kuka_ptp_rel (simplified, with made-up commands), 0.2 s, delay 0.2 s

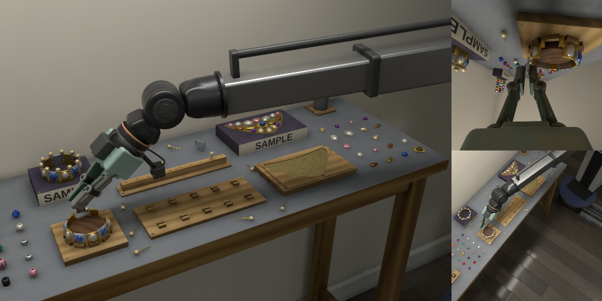R joints 2 86 245 248 6 -40 -21, 1162 -31 922, 71 4 -70, -20 97 -16, 7. Torso joints 662. Base. Camera 1119 754 1447, -24 -83 -50, -96 28 0

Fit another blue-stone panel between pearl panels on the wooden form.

PTP_REL {A1 0.05, A2 -0.37, A3 0.1, A4 0.2, A5 0.57, A6 0.35, A7 -0.57}
GRIP(4.4)
